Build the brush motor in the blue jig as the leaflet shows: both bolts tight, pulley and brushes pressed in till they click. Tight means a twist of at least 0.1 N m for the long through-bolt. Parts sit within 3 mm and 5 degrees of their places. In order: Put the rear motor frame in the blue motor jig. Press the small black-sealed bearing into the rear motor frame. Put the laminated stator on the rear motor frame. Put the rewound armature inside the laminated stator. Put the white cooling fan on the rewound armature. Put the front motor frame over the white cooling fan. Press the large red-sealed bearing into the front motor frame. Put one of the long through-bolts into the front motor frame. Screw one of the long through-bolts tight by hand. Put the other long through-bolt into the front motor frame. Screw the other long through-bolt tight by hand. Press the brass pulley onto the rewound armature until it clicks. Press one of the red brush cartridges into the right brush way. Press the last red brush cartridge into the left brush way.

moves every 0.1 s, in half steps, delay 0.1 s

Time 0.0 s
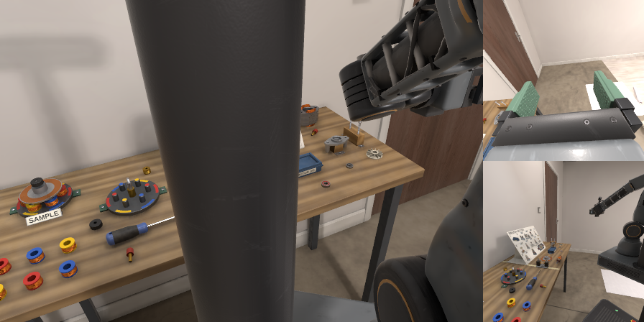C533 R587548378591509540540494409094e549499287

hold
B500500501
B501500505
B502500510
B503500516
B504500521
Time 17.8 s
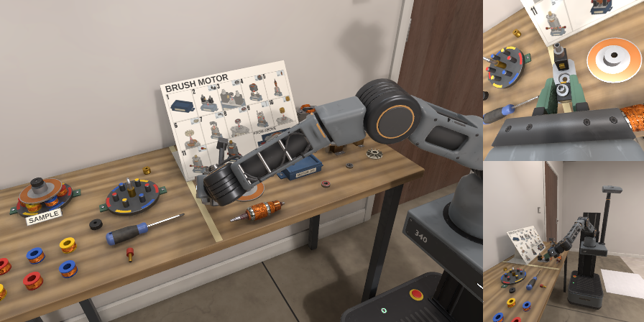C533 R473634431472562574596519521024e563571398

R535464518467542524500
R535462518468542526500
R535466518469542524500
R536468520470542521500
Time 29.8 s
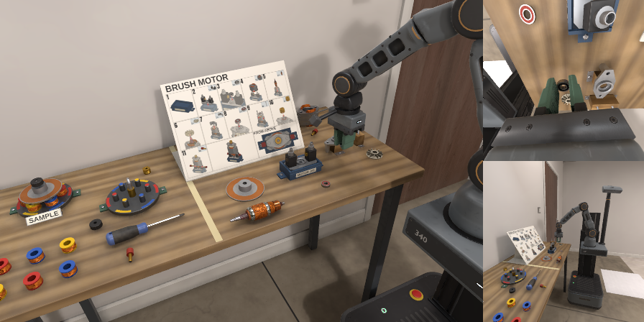C533 R567633474500600500450500587020e613534424

R424468499500508500500
R418494499500508500500
R413514499500508500500
R417524497500508500500
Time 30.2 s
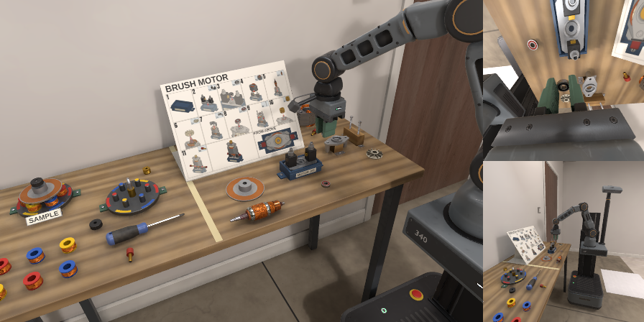C533 R551624474501600500456500590020e608536424

R434524497501506502500
R458520498501504502500
R482512499
R494504500
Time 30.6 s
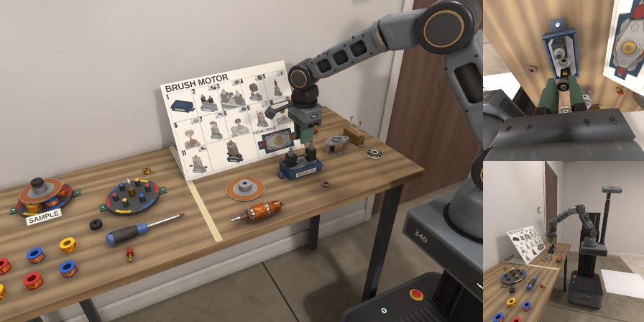C533 R537629473501600500460500592020e598542428

hold
hold
R499512498
R497524499500498500500
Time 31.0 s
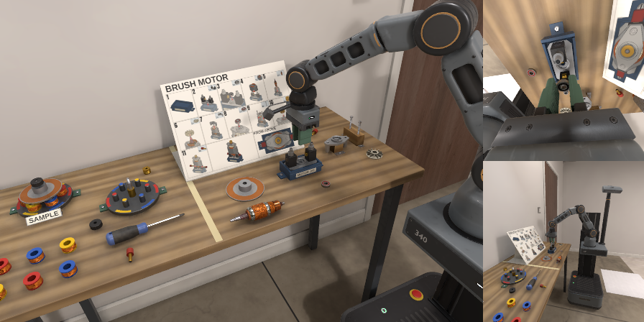C533 R537629473500600500460500592020e597542428

R497534499
R500536500
R502534499
R502526499
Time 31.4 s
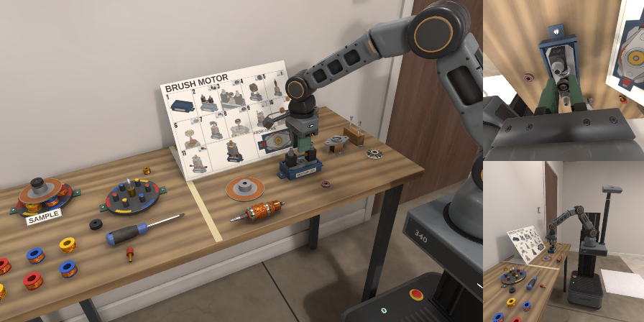C533 R536636473501600500459500591020e595544430

R500514500
hold
hold
hold
R500508500
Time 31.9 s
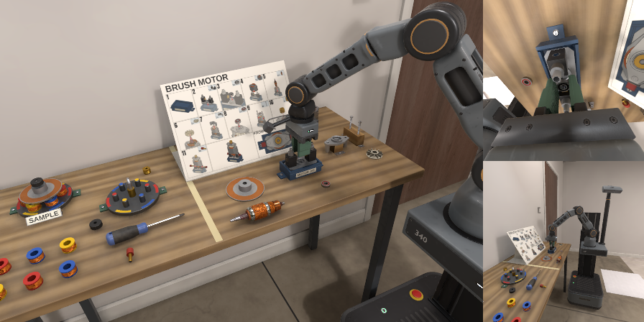C533 R536639473500600500459500591020e594545430

R500516500
R500524500
R499526498
R499522498
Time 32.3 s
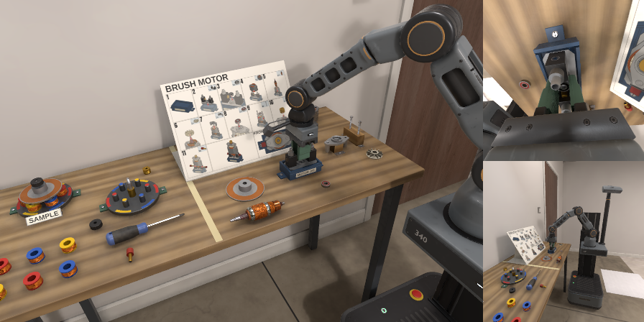C533 R536643473500600500459500591020e593546431

R500516500
R502508499
hold
R500500500
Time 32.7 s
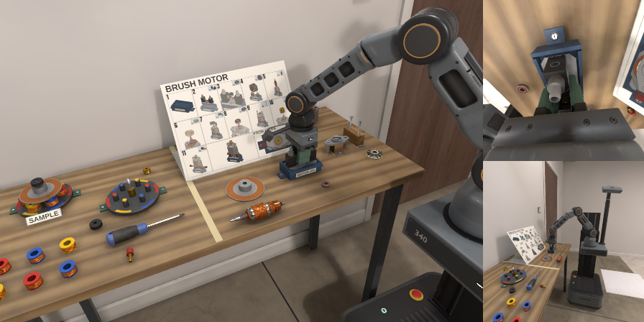C533 R536646473500600500459500591020e592548432

hold
R500500500500500500510
R500500500500500500508
hold
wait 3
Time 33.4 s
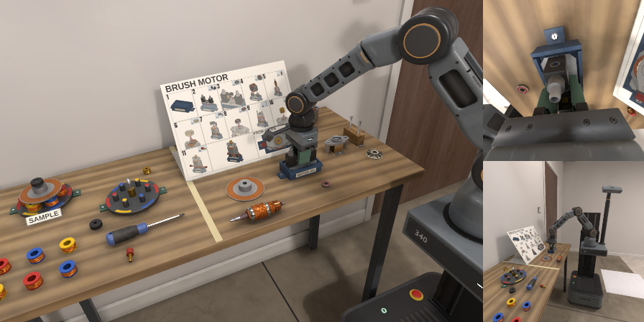C533 R536646473500600500459500591027e592548432

R500498500
R500492500
R500486500500500500485
hold
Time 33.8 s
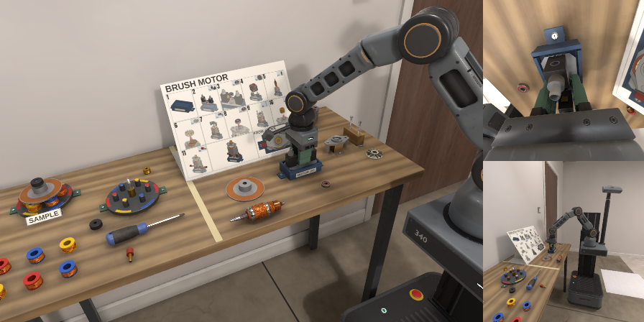C533 R536645473500600500459500591024e592547432

R500496500
hold
R500500500
R500506500
R500512500
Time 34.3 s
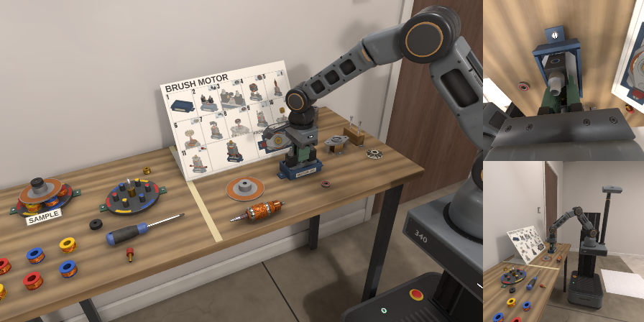C533 R536644473500600500459500591013e592547432

R500516500
R500518500
R500524500
R502526499
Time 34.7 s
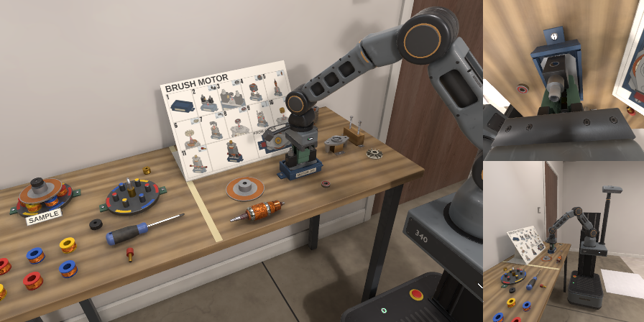C533 R536646473500600500459500591013e592548432

R502530499
R502534499
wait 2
R500520500
R500502500
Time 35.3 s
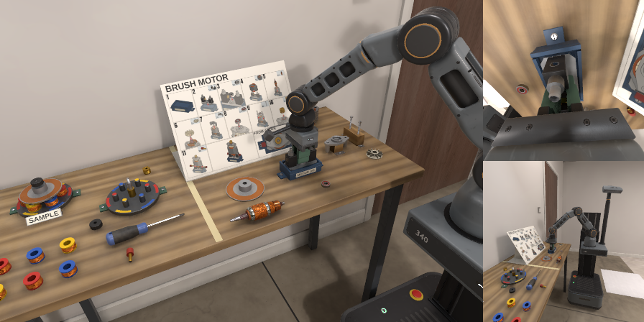C533 R536646473499600501459499591013e592548432

R500472500
R500442500
R502424499
R503430501501502502540
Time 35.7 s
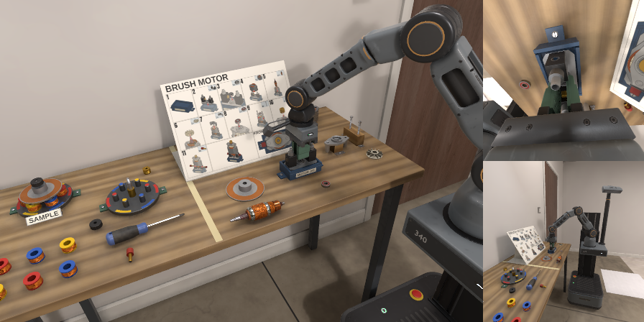C533 R536640473500600500459500591013e594546431

R516450508499504507540
R535470516497506514540
R553486530496510521540
R563494543496514528540
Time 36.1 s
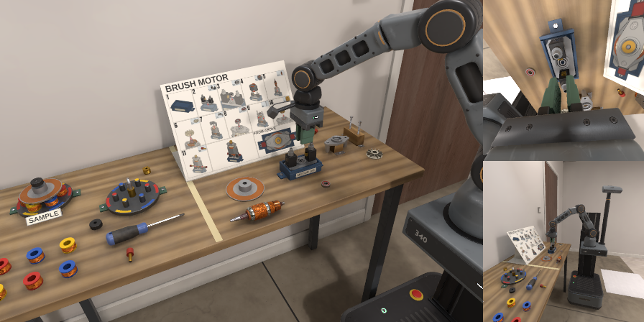C533 R540629474495600500462498592016e601540428

R564498562494516533540
R560498577493516535540
R547498593494518537540
R533500606496520538540
